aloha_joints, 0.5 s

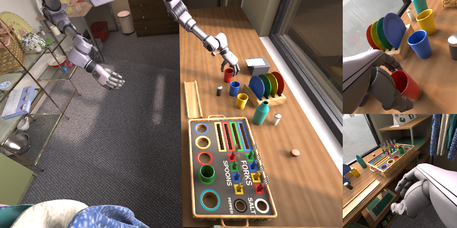R joints -59 3 139 40 -40 15, 177 -156 273, 9 72 -69, 96 -25 -14, 26, tips 15 26 125, 22 67 125, 5 67 125, -13 68 122, -33 68 109. L joints -8 25 70 22 -28 9, 387 499 75, 0 -1 -100, -97 -24 0, 69, tips 15 -5 125, 24 -89 126, 5 -89 125, -11 -40 66, -27 -37 59. Torso joints 712. Base. Camera 959 -366 851, -54 34 -77, 62 78 -9
[-0.133, 0.441, 1.219, 0.391, -0.485, 0.155, 0.72, 0.015, -0.005, 0.125, 0.024, -0.089, 0.126, 0.005, -0.089, 0.125, -0.011, -0.040, 0.066, -0.027, -0.037, 0.059, -1.032, 0.050, 2.430, 0.690, -0.701, 0.265, 0.27, 0.015, 0.026, 0.125, 0.022, 0.067, 0.125, 0.005, 0.067, 0.125, -0.013, 0.068, 0.122, -0.033, 0.068, 0.109, 0.712, 0.000, 0.000, 0.000]

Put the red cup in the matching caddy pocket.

[-0.133, 0.441, 1.221, 0.387, -0.486, 0.158, 0.60, 0.015, -0.011, 0.125, 0.024, -0.084, 0.126, 0.005, -0.081, 0.125, -0.012, -0.040, 0.065, -0.027, -0.038, 0.058, -1.031, 0.051, 2.430, 0.690, -0.701, 0.265, 0.27, 0.015, 0.026, 0.124, 0.022, 0.067, 0.126, 0.005, 0.067, 0.125, -0.013, 0.068, 0.122, -0.032, 0.068, 0.109, 0.712, 0.000, 0.000, 0.000]
